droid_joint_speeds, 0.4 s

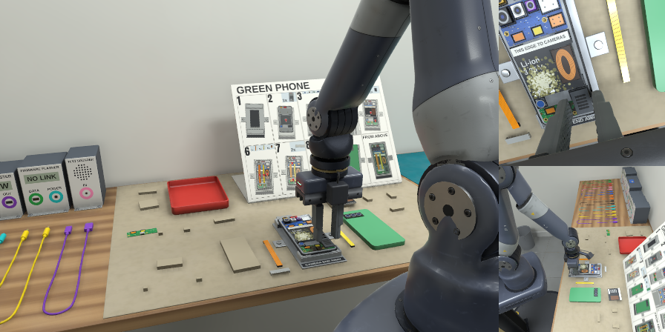R joints 15 25 122 0 33 12, 336 -73 41, 0 0 -100, -46 -89 0, 25. Torso joints 469. Base. Camera -87 488 427, 71 -62 -34, -67 -74 -3

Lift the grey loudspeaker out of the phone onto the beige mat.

[0.00, 0.06, 0.00, 0.00, -0.06, 0.00, 0.77, 0.000, 0.000, 0.000, 0.000]
